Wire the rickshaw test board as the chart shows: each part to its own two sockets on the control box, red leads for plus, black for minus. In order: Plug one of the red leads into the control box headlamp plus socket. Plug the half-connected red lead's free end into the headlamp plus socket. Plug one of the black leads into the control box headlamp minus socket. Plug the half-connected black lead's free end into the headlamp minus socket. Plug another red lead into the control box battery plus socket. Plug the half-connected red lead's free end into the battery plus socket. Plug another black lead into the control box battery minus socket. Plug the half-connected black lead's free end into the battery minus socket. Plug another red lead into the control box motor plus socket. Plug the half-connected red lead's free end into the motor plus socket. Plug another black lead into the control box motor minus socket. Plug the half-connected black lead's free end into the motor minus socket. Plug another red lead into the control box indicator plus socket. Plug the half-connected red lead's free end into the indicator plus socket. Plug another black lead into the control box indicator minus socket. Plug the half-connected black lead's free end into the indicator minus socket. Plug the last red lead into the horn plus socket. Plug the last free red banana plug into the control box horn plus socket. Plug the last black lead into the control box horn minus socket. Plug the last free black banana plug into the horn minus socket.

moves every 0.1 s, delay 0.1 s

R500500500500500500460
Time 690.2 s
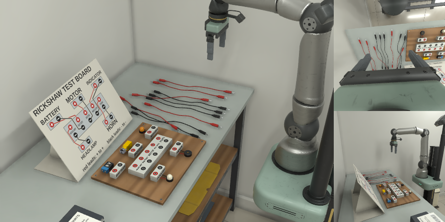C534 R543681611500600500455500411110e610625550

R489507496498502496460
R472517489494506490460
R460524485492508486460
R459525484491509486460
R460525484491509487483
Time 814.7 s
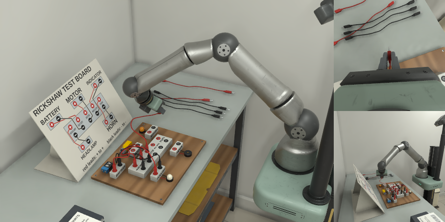C534 R490743606542578546574500432010e547657575

R490455476494497505500
R489456473493497505500
R487461468492496506500
R485468463492496507500
R483477457492496507500
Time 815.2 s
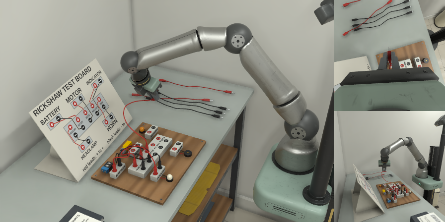C534 R484717589528589536579500438010e556647568

R482484454491496506500
R481487453490496506500
R481487453490496507500
R481488453490495507500
R481490455490495507500
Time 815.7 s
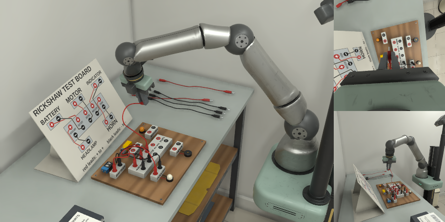C534 R474708563514597521583500445010e555646562

R483497465488495508500
R487504476486494508500e504499511
R492512491485494508500e509498520
R495519502484494509500
R497522508484493509500
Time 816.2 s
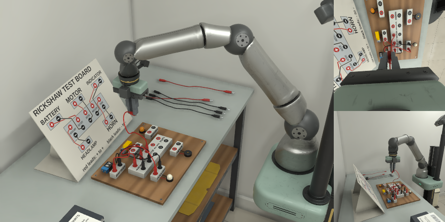C534 R467710550499600498589500454010e557646569

R497522510484493508500
R497523510484494507500
R497524510484494506500
R497524510484493506500
R498526509483493506500
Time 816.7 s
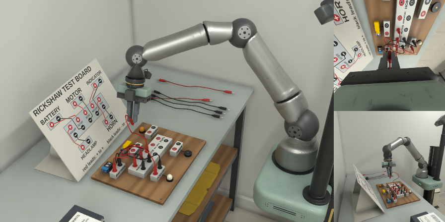C534 R465722555488594467594500466010e560651585

R499529506483494505500
R499531503484494505500
R499531500486494504500
R499528499488495503500
R499523498492497502500
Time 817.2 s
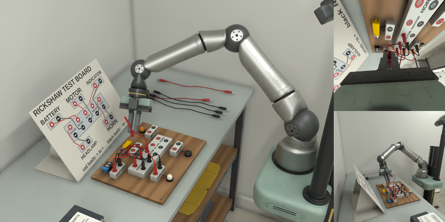C534 R464738557486578440597500477010e558666603

R500516498496499501500
R500509498
hold
hold
hold
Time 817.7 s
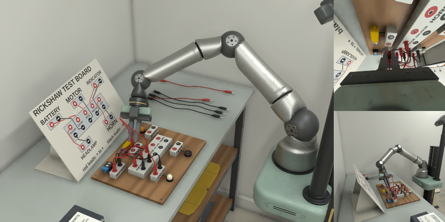C534 R464744556486575435598500479010e557670605

hold
R500504501497500501500
R500507502495500501500
R500507502496500501500
R500505499
R500504499
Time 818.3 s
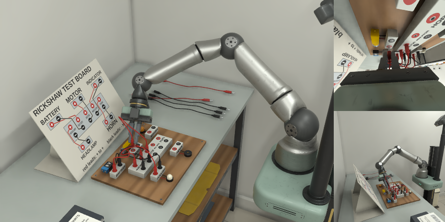C534 R464747556485571431598500479010e557674608

R500504500
R500503501
hold
hold
R500506500
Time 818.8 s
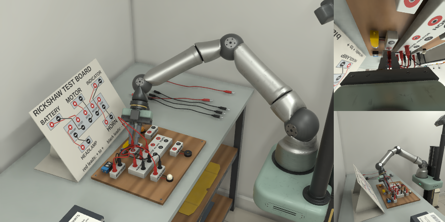C534 R464748556485571431598500479010e557674608

R500511500
R500513500
R500513500
R500512500
hold
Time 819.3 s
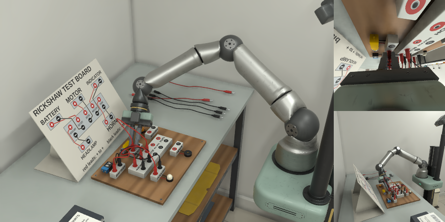C534 R464751556485570430598501479010e556676609

hold
R500504501
R500499501
R500498500
hold
hold
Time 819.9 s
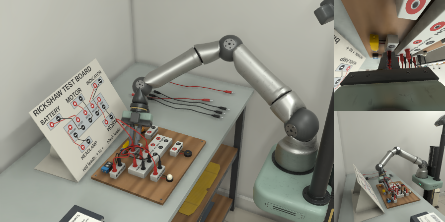C534 R464751556485571431598500479010e556675609

R500498501
R500498501500500500514
hold
hold
hold
